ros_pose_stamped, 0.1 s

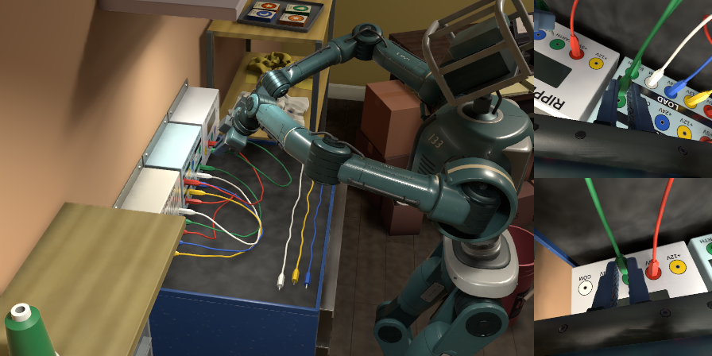R 643 -221 92, 58 2 -82, 1 100 3, 13. L 649 -78 133, 57 -24 -79, 1 96 -29, 13. Base. Camera 319 1377 1082, 11 -81 -57, -99 -15 3
right_pose: {position: {x: 0.6433, y: -0.2206, z: 0.0922}, orientation: {x: 0.009, y: 0.953, z: 0.015, w: 0.303}}
right_gripper: {position: 0.0127}
left_pose: {position: {x: 0.6493, y: -0.0778, z: 0.1333}, orientation: {x: -0.041, y: 0.945, z: -0.140, w: 0.294}}
left_gripper: {position: 0.0127}
base: {forward: 0.0000, left: 0.0000, turn_left: 0.000}

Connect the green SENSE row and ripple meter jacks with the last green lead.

right_pose: {position: {x: 0.6475, y: -0.2193, z: 0.0936}, orientation: {x: 0.006, y: 0.951, z: 0.020, w: 0.308}}
right_gripper: {position: 0.0005}
left_pose: {position: {x: 0.6553, y: -0.0757, z: 0.1343}, orientation: {x: -0.045, y: 0.942, z: -0.155, w: 0.294}}
left_gripper: {position: 0.0000}
base: {forward: -0.0001, left: 0.0000, turn_left: 0.000}
